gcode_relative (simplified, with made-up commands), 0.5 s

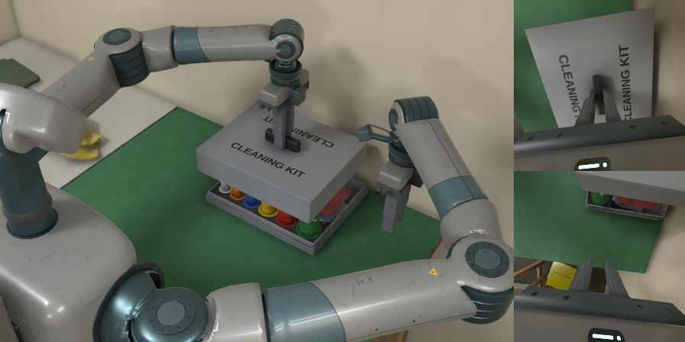R 637 -314 142, 1 0 -100, 100 0 1, 29. L 700 0 166, 0 0 -100, 100 0 0, 18. Base. Camera -268 -618 1048, 62 44 -65, 58 -81 0

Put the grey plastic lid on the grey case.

T2 G91 G1 X-0.5 Y-10.3 Z-40.4 A0.0 B0.0 C0.0 S0.1
